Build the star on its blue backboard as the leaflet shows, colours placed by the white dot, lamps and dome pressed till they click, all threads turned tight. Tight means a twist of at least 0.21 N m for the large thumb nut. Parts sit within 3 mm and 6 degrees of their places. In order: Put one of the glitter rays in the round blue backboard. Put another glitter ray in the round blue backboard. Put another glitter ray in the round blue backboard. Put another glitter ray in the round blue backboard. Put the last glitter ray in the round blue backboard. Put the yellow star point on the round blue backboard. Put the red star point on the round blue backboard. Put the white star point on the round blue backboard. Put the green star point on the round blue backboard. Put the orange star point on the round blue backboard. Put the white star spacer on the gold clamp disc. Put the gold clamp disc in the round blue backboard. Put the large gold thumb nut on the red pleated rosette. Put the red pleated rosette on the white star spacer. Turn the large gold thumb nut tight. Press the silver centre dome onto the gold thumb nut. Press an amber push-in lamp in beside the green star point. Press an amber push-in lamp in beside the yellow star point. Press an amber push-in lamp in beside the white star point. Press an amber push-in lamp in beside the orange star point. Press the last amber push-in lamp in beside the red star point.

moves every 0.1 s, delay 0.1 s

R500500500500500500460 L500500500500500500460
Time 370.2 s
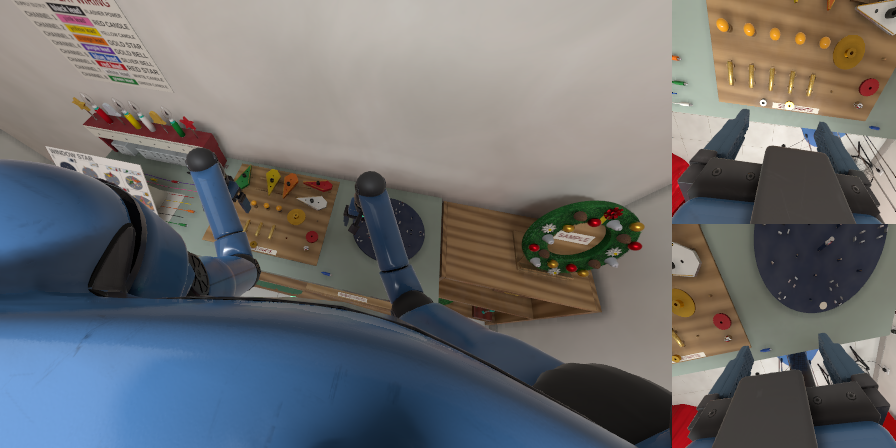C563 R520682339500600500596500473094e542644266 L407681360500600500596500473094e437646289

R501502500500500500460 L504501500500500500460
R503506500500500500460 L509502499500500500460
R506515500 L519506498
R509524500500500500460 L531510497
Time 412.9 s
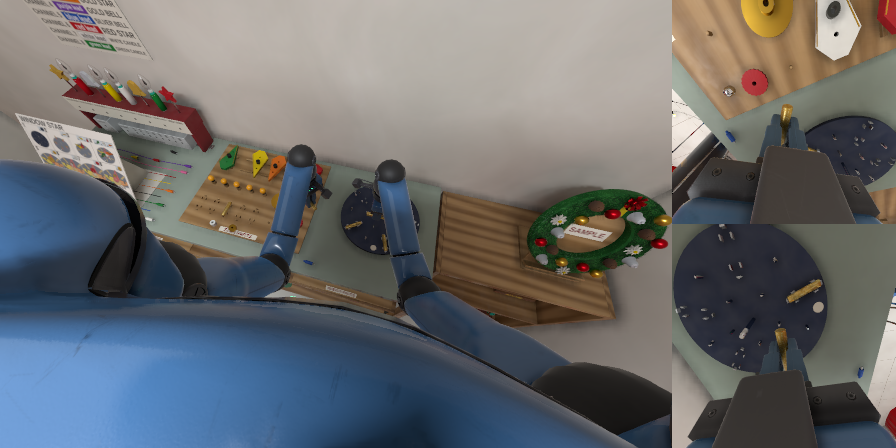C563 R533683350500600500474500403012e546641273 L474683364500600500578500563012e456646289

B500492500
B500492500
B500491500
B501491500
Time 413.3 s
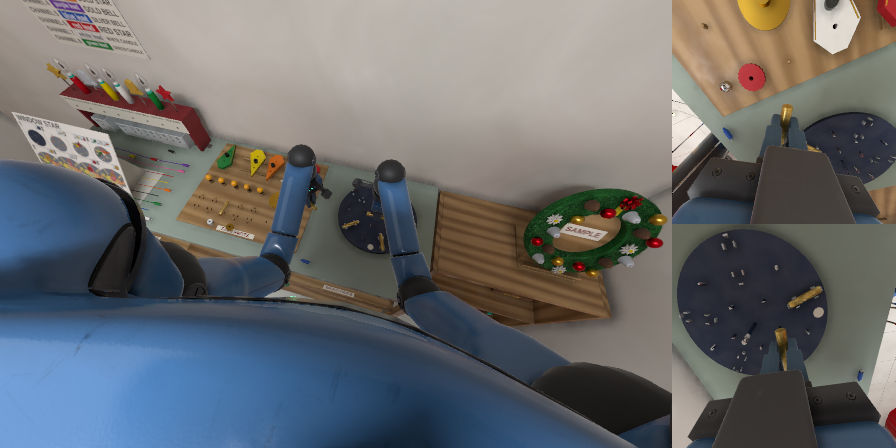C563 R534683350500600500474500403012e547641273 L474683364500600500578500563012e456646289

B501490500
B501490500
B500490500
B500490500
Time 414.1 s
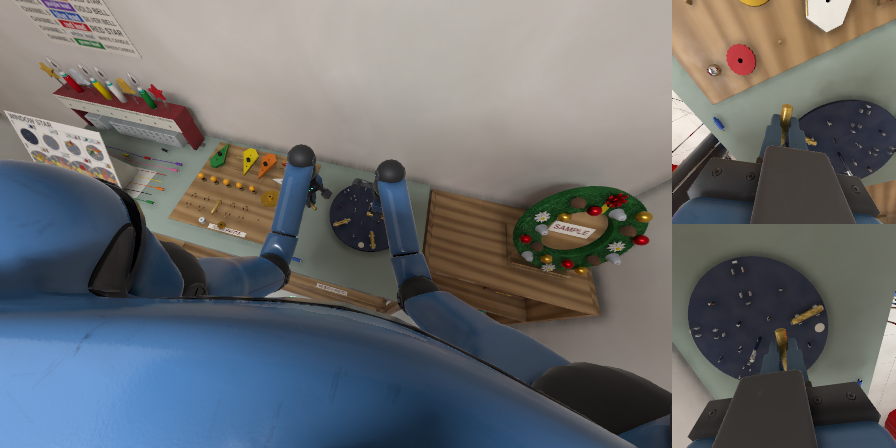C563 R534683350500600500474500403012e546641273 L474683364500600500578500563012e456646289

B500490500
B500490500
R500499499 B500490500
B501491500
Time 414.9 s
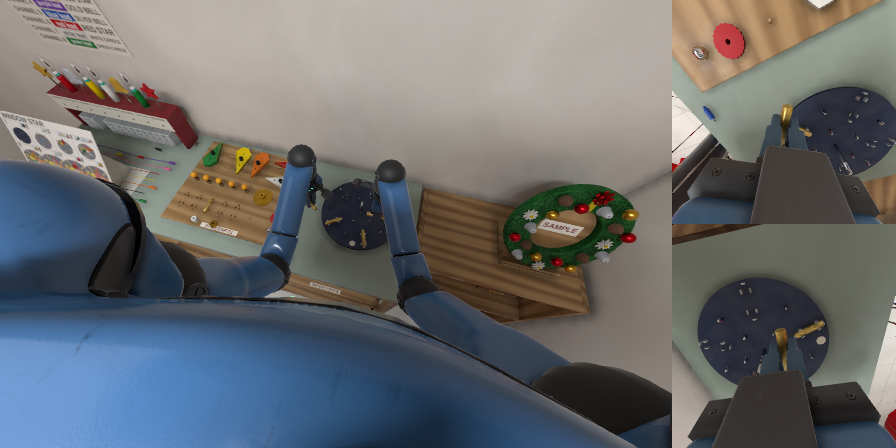C563 R534683350500600500474500403012e546641273 L474683364500600500578500563012e456646289

B500495500
B500495500
B501495500
B500497500
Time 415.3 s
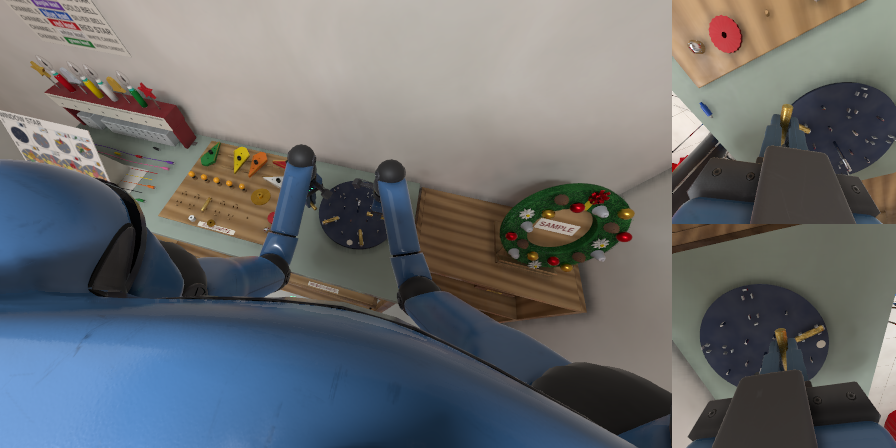C563 R534683350500600500474500403012e546641273 L474683364500600500578500563012e456646289

B500498500
hold
hold
hold
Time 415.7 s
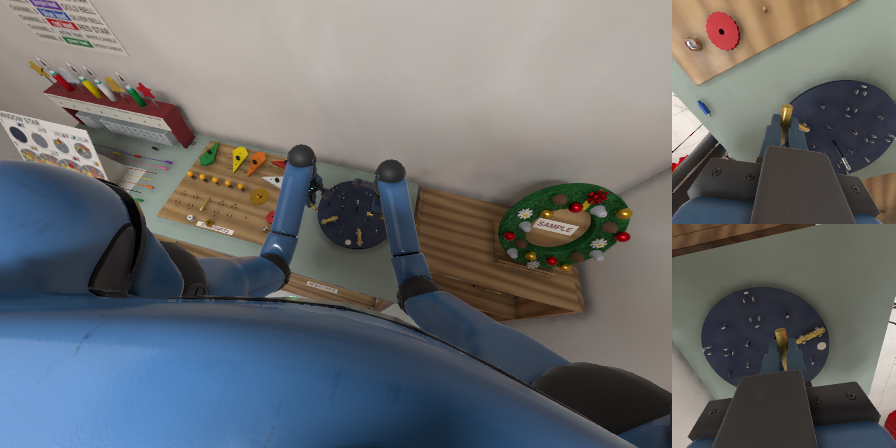C563 R534683350500600500474500403012e546641273 L474683364500600500578500563012e456646289

hold
hold
hold
hold
hold
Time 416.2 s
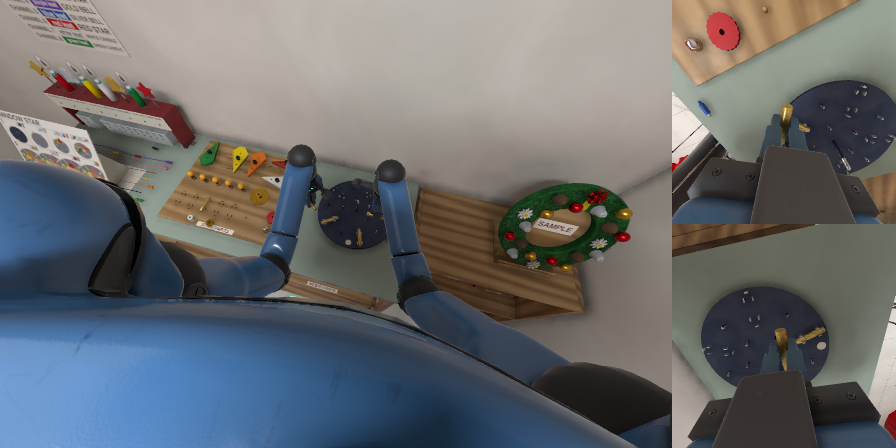C563 R534683350500600500474500403012e546641273 L474683364500600500578500563012e456646289

hold
hold
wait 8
R505500504 L503500505
R512500509 L507499513
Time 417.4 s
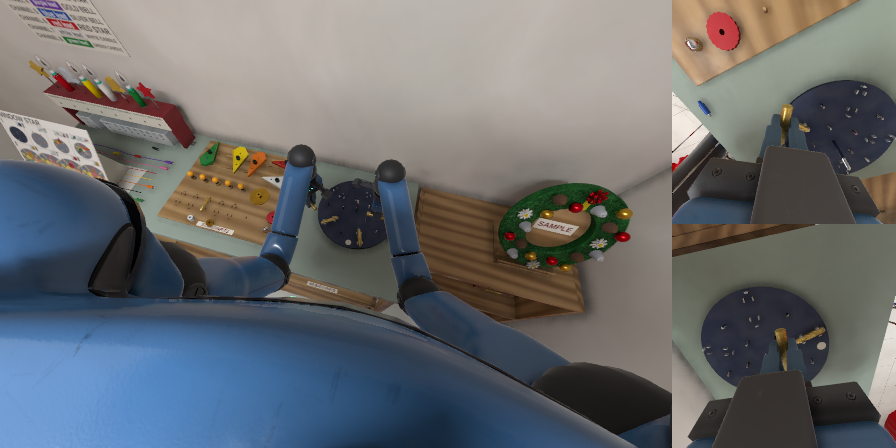C563 R534683350500600500474500403012e546641273 L475683364500600500578500563012e456646289

R522501517 L512499525500501500500
R529504523500501499500 L517500535
R528513521 L520500539
R521523516 L519499537501501500500
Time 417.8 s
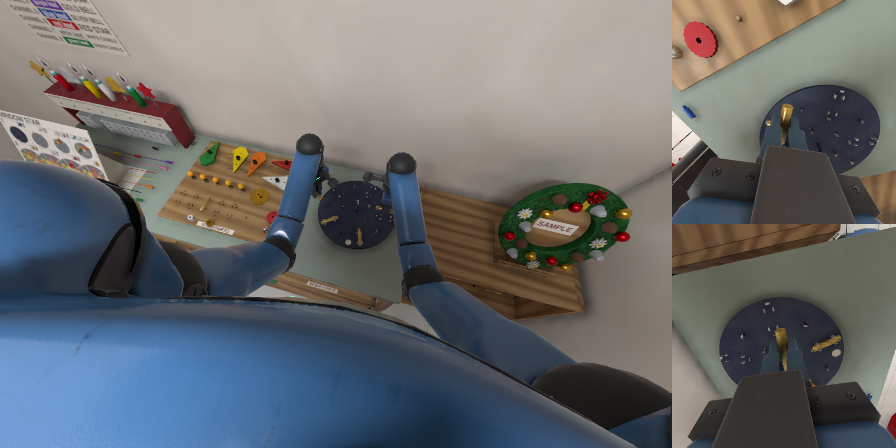C563 R544685358500600499473499404012e549638279 L481683376500600499578500562012e459642299

R511533509 L514498528
R503536502 L508498516
R499529499501500499500 L503499506
R499518499
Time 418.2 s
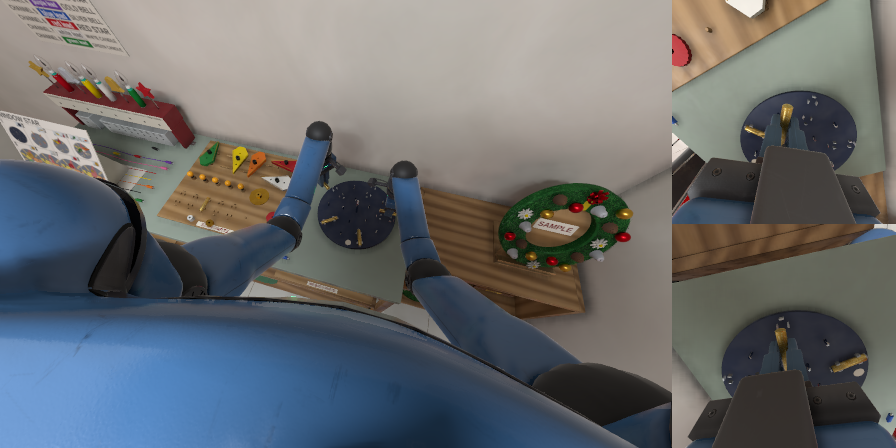C563 R548699361501600499473499404012e551636282 L486683387500600500579500562012e463635310

R499508499
L500500500
hold
hold
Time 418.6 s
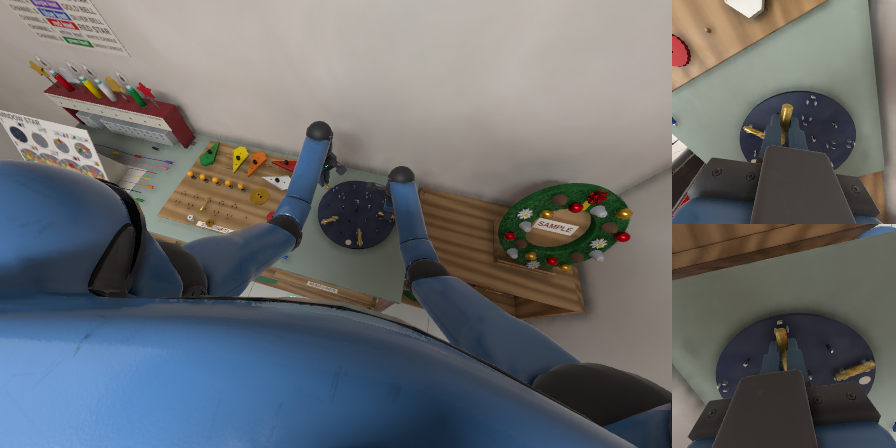C563 R548703361501600500473500404012e551636282 L486683387500600500579500562012e464635311

hold
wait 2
R500504500500500501500
R499508500
R499508500500499501500
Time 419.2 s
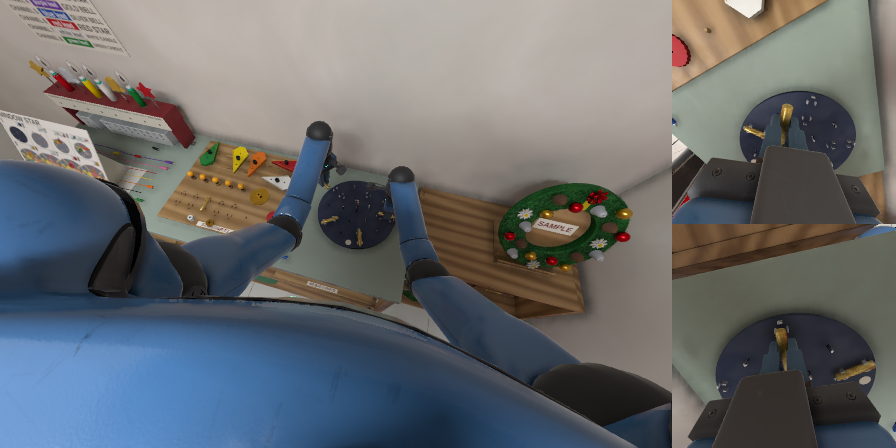C563 R548703361501600500473500404012e551636282 L486683387500600500579500562012e464635311

R499508500
R500508500
R500507500
hold
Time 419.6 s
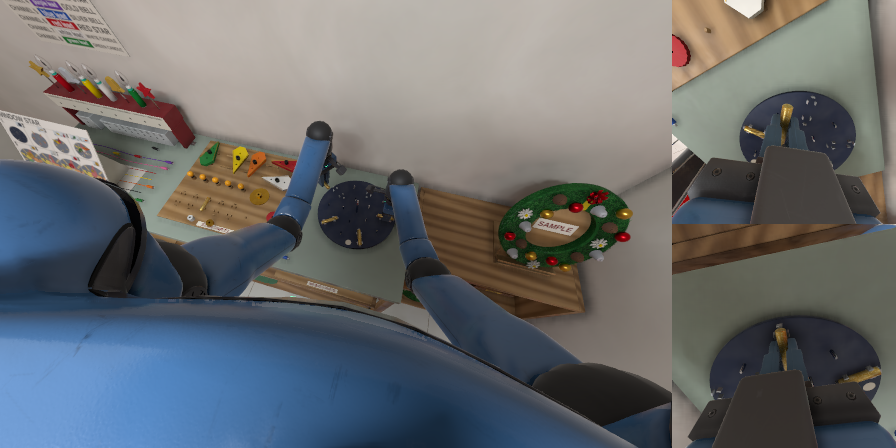C563 R548707361500600500474499403012e551635283 L486683387500600500579500562012e464635311

R500501500
hold
hold
R500500500501500500514
hold
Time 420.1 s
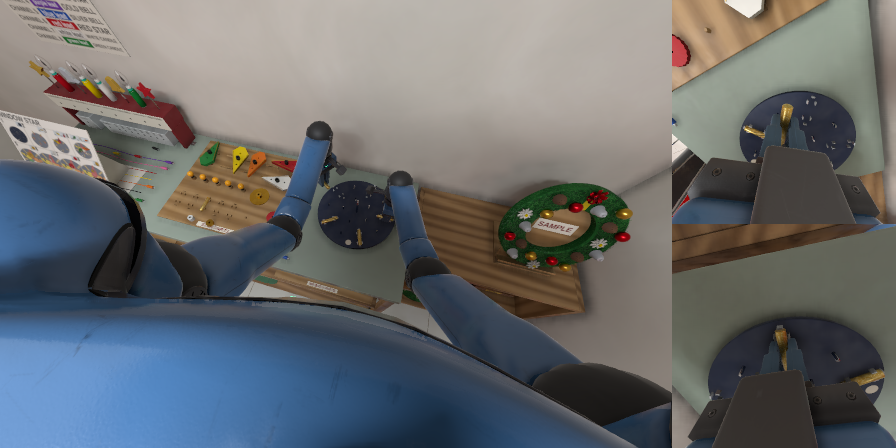C563 R548708361500600500474500404012e551635283 L486683387500600500579500562012e464635311

R500500499500500500500
hold
R500498500
R500493500
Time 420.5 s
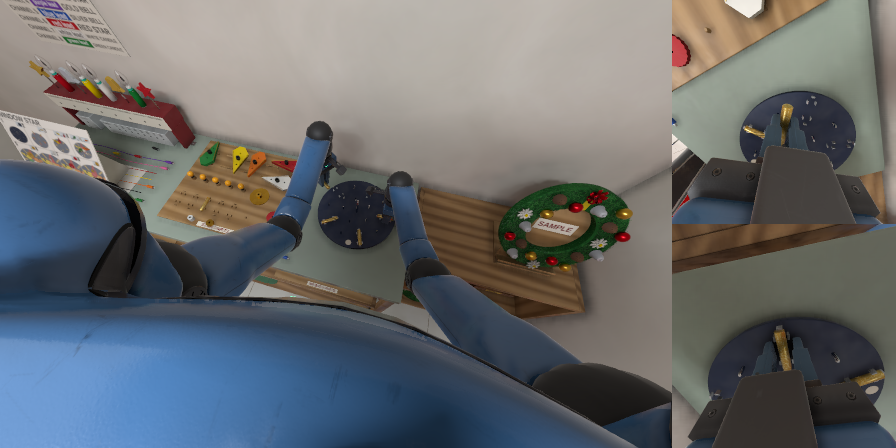C563 R548708361500600500474500404026e551635283 L486683387500600500579500562012e464635311

R500486500500500500506
R500473499499500500500
R499461499
R498455497500498500500
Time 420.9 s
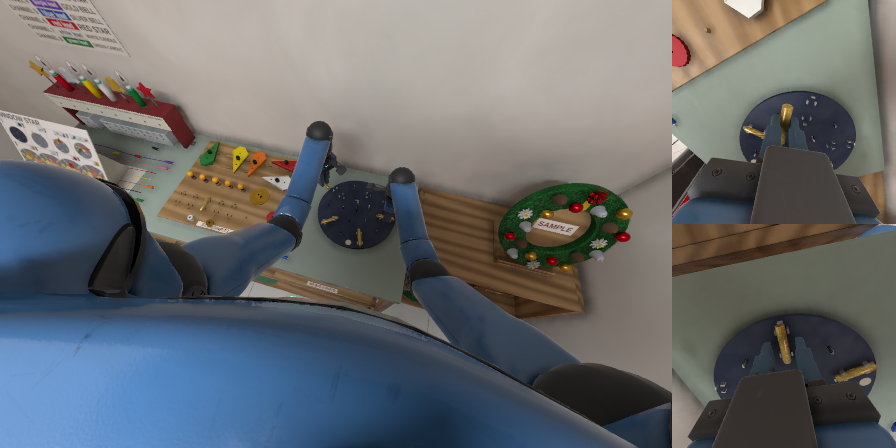C563 R548702361500600500474500404032e551636282 L486683387500600500579500562012e464635311

R495453493500495500500 L501499500
R491457486499491500500 L505499502
R487464481500489500500 L511500505
R488475483501490500500 L522502509
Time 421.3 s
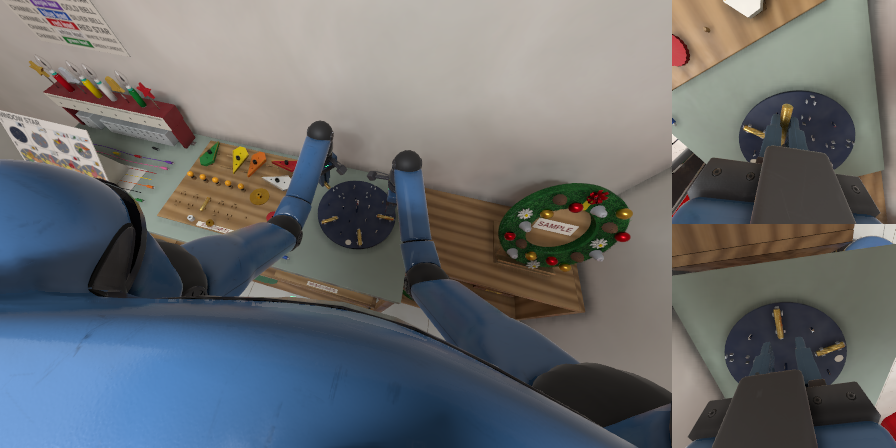C563 R545680357500600500483500401032e550638278 L488683388500600500579500562012e465634312

R491483487502491500500 L530506512500499501500
R494488491503493500500 L527515512501499501500
R496491494504495500500 L519525508
R497495497 L509533504
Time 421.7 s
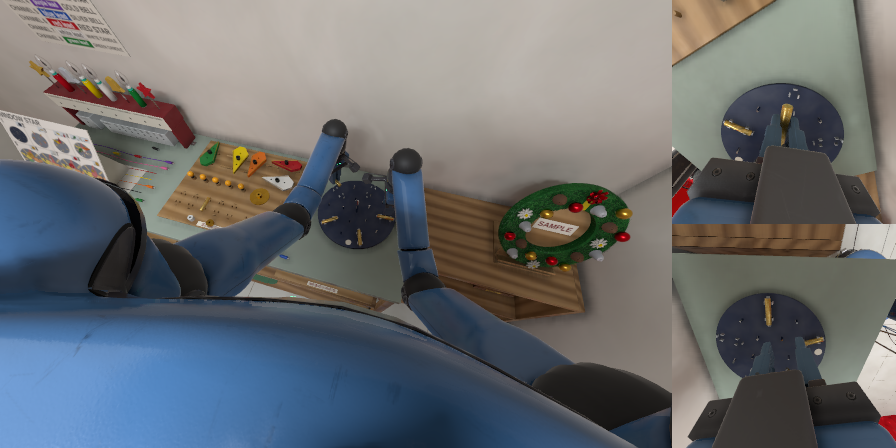C563 R541673352500600504494504400032e549640275 L498687392499600500578501562012e470628317

L502535501
R499499500500500500500 L499527500
L499517499
L500508499
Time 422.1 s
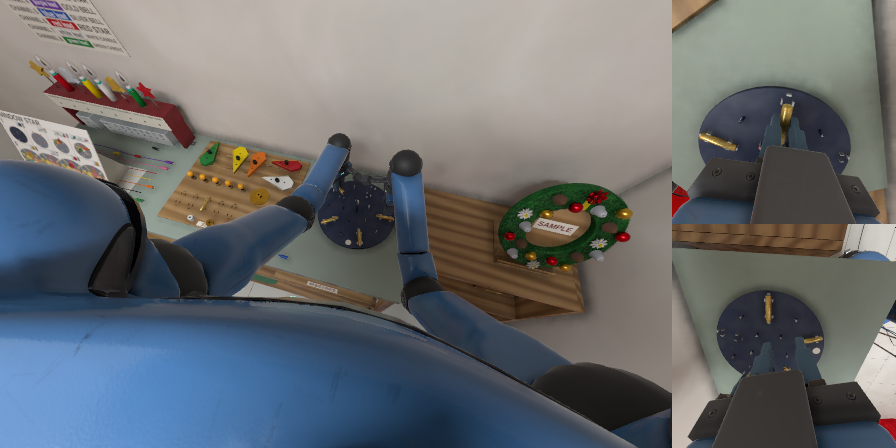C563 R541672352500600506497506400032e549641273 L500701393499600500578501562012e472625320

R500500499
hold
hold
hold
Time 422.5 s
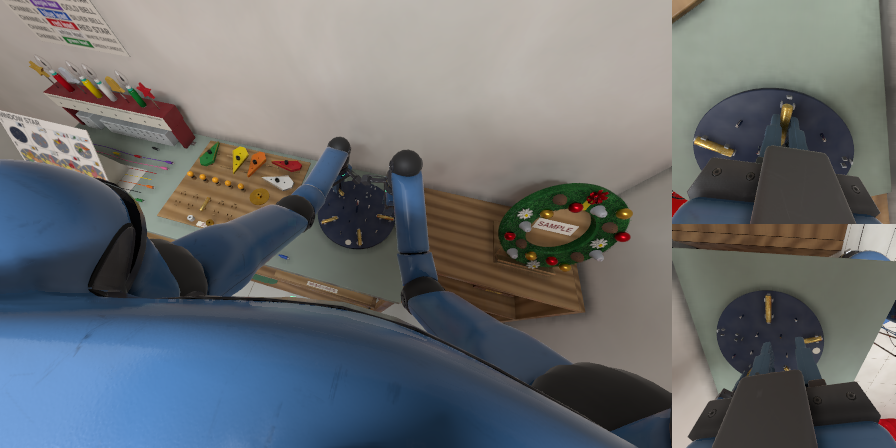C563 R540672351500600506497506400032e548641273 L500703393499600501578500562012e472625320

hold
hold
R500500500500489500500 L500503501
R500500500500475499500 L501507501499500500500
R500499500501462497500 L501508501499500499500
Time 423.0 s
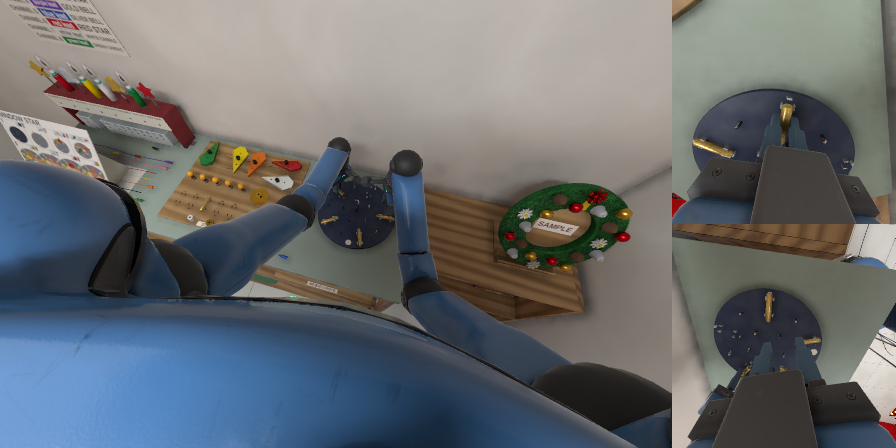C563 R540672352499600506509506401032e548641273 L500704393499600500578500562012e472625320

R500499500501454497500 L500508501
R500500499500459497500 L500508500
R500500499500470498500 L500506500
R500500500500484499500 L500503500
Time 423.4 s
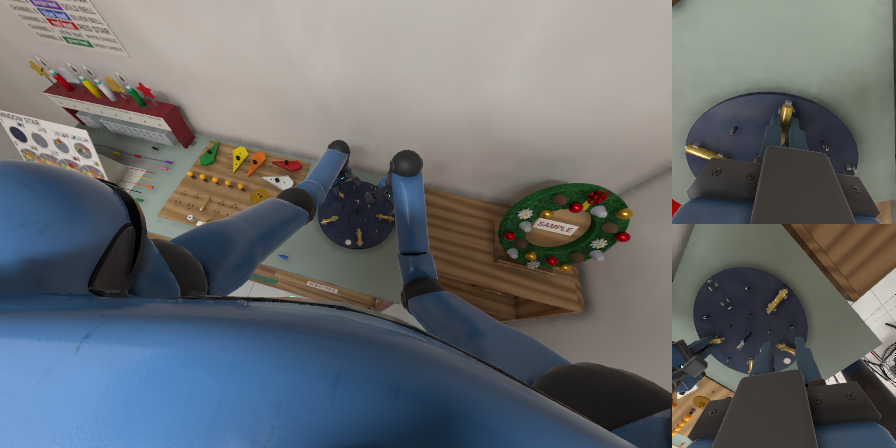C563 R541672351499600507564505423032e549641273 L500707393500600500578500562012e473622323

L500501500
hold
R500499499500500500500
hold
L500500499500500500514
R500500500
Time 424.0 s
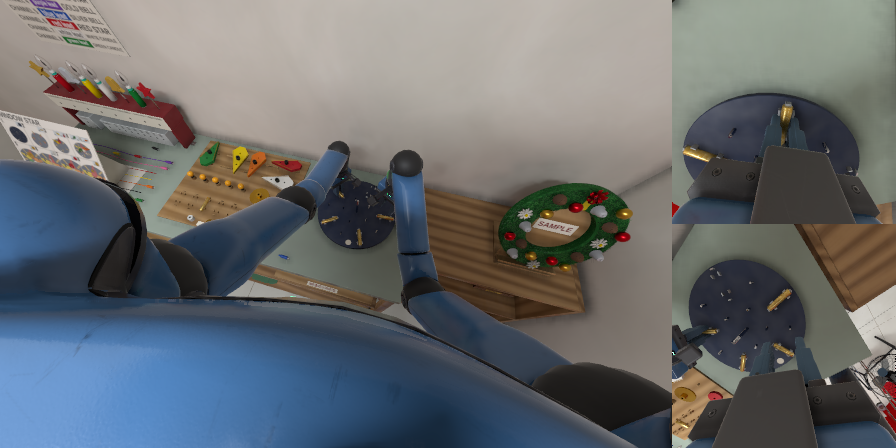C563 R541672351499600507571505430032e549641273 L500708393500600500578500562012e473621323

hold
L500499500
hold
hold
L500499500
